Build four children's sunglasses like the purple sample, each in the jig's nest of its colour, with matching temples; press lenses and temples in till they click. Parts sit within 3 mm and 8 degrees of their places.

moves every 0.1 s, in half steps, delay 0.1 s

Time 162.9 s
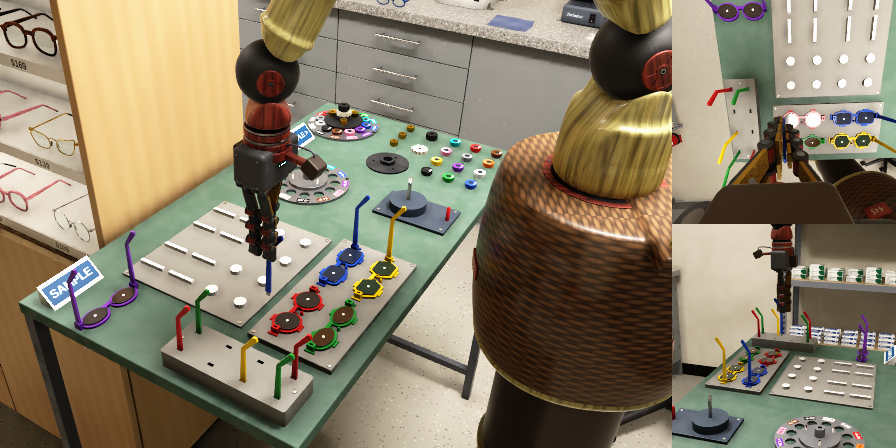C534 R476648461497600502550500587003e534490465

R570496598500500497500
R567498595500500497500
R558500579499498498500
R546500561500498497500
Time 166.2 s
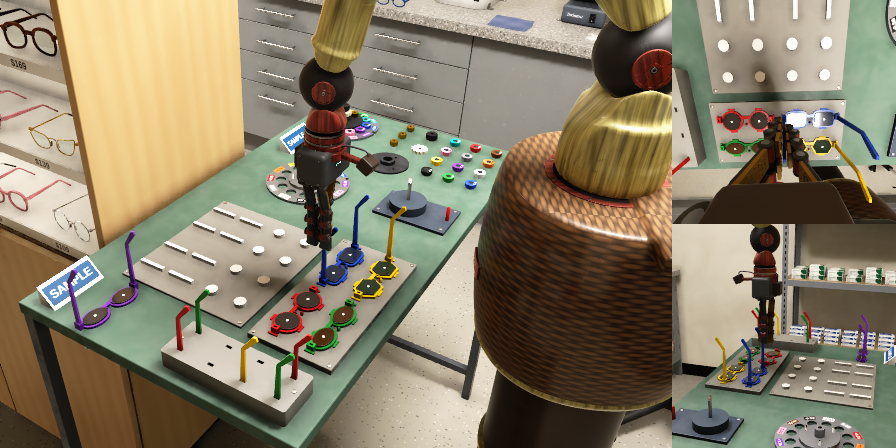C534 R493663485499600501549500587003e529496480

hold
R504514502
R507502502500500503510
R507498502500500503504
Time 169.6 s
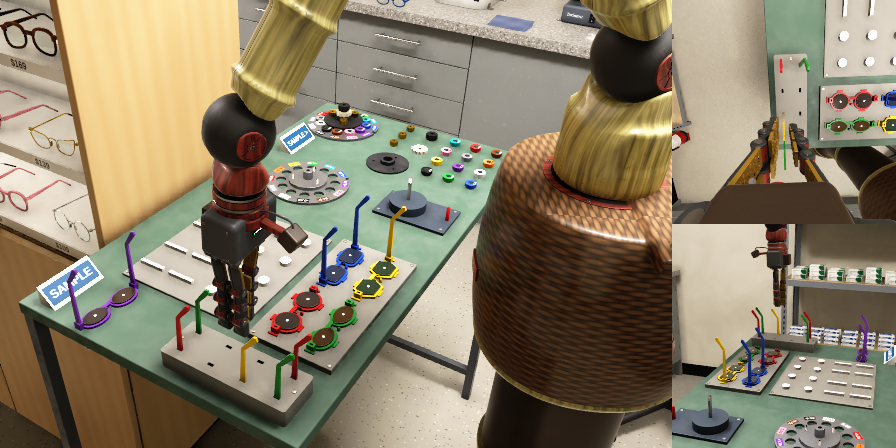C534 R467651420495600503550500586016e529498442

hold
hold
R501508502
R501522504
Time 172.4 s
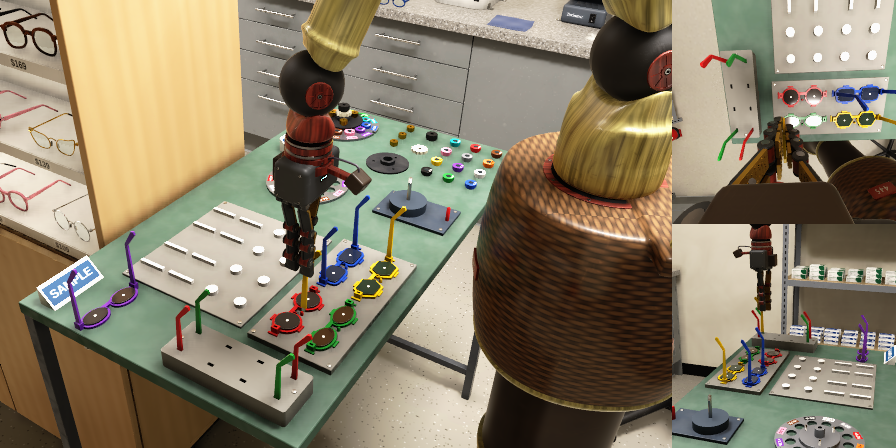C534 R490648452497600501550501586003e541486460

R575496594500498497500
R571498592
R561500577500500497500
R546500558
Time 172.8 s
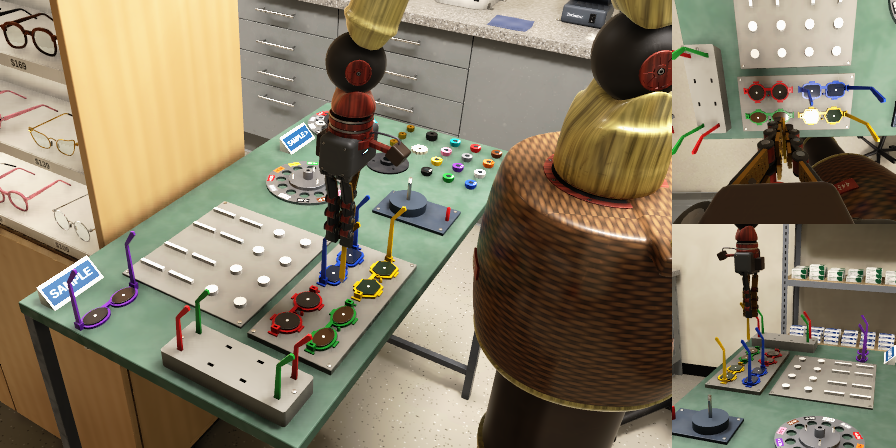C534 R505648470498600500550501587003e547483470

R528502539
R519504523
R510502510500500497500
hold
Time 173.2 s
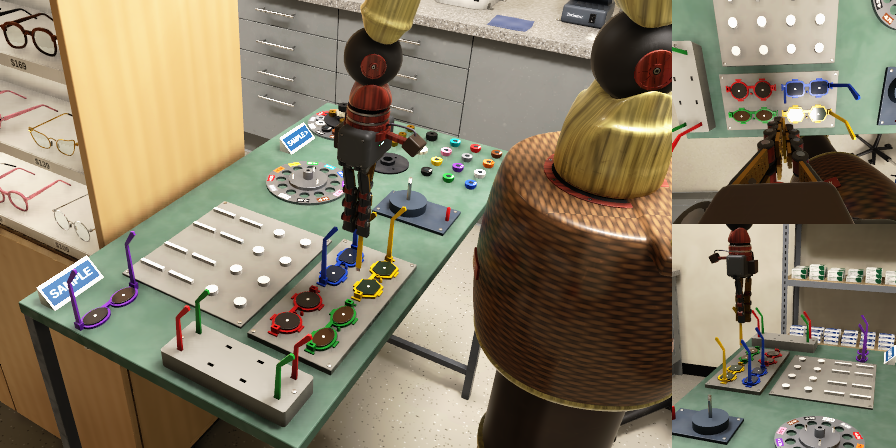C534 R509649476499600500550500587003e548482473

hold
R502516503
R504534502
R504544502
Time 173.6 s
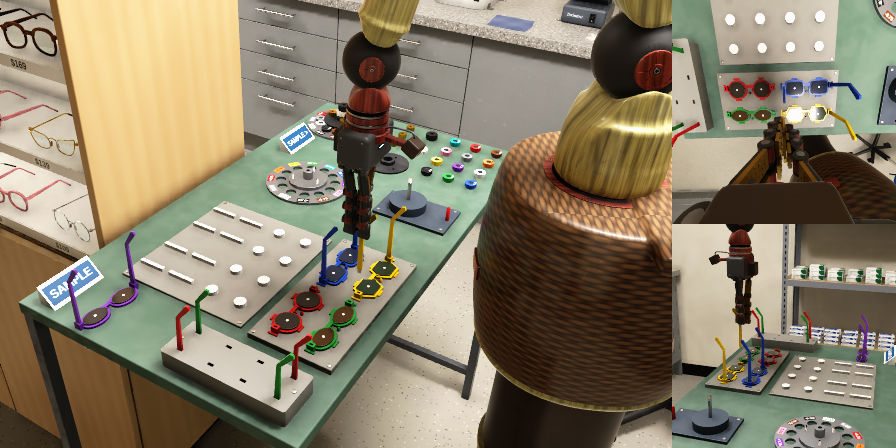C534 R509653476500600500550500587003e544485474

R500538503
R502530503
R504518502
R503510500
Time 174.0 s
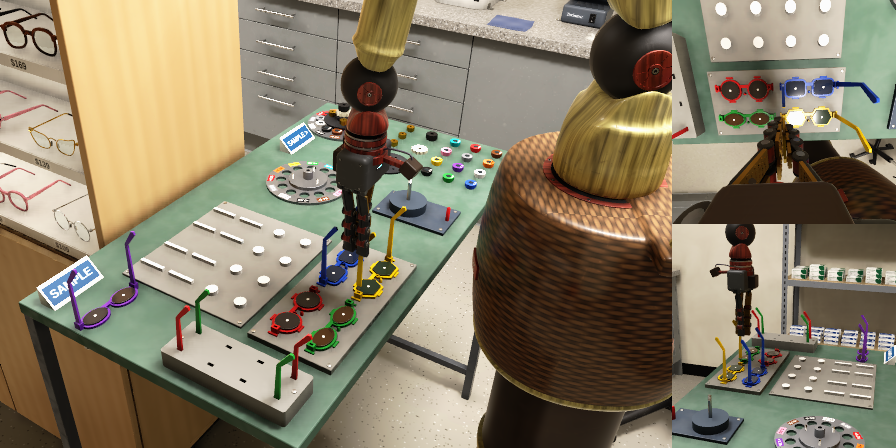C534 R509660476500600500550500587003e538490474

R503506500
R502508503
R502506503
R502504503
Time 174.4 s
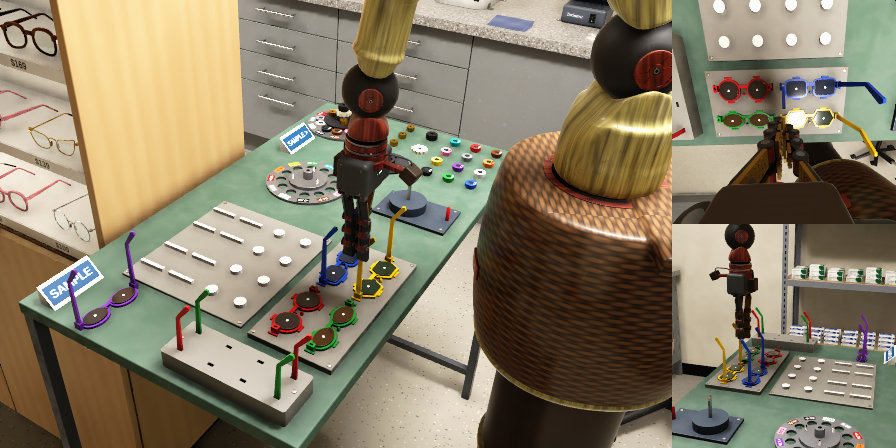C534 R509662476499600500550500587003e536492474

hold
hold
R503496500
hold
R501502502
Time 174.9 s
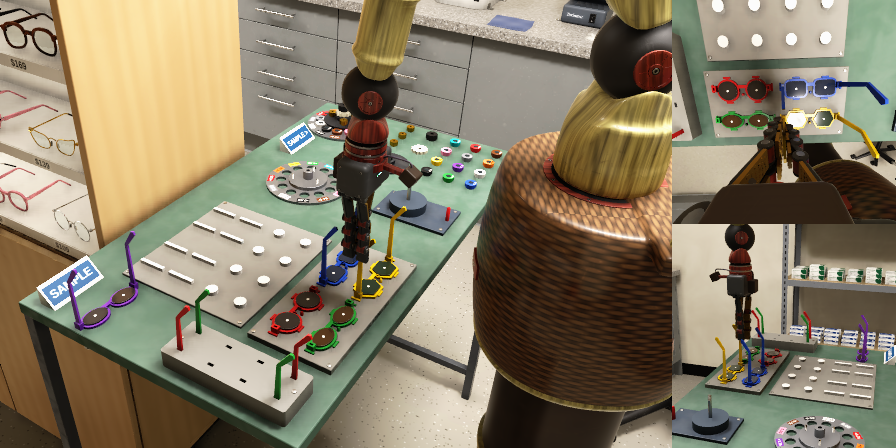C534 R509662476499600500550500587003e536492474

R501508502
R502518503
R502526503
R504530502
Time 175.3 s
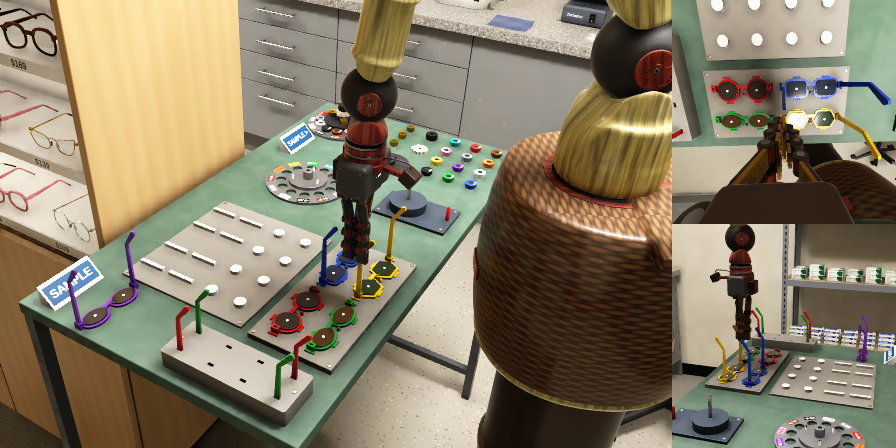C534 R509663476500600500550500587003e535493474

hold
hold
R504514502
R504502502501500502510
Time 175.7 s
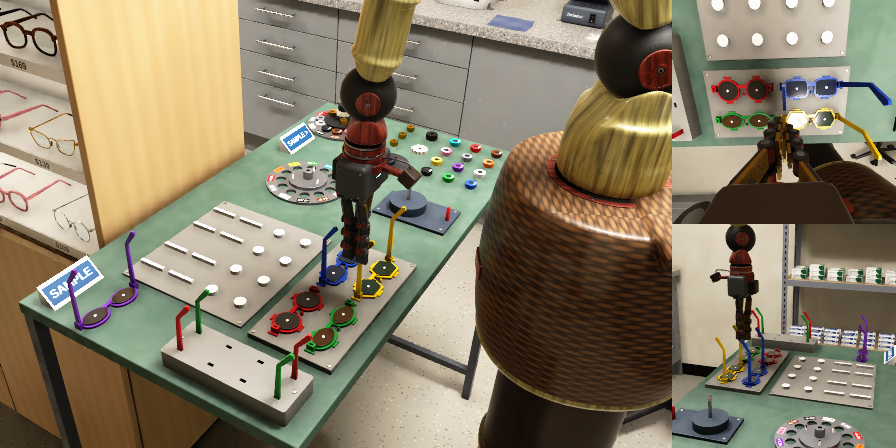C534 R509663476500600500550500587003e535493474

R504498502501500502504
hold
hold
hold
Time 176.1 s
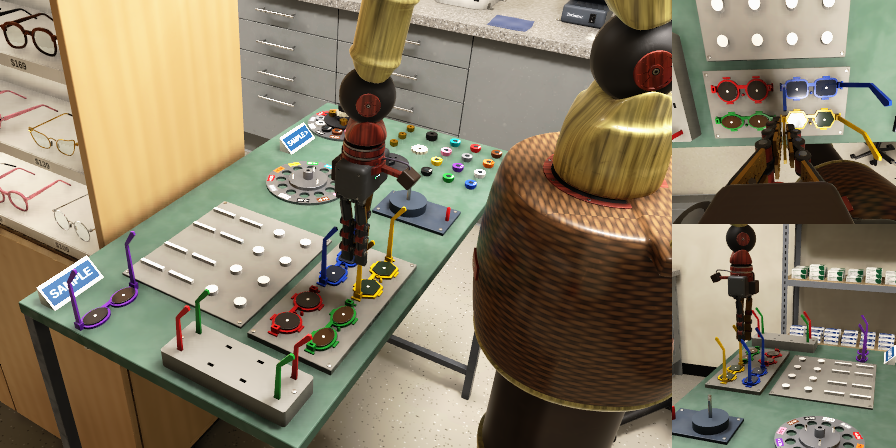C534 R509663476500600501550500587010e536493474

hold
hold
hold
hold
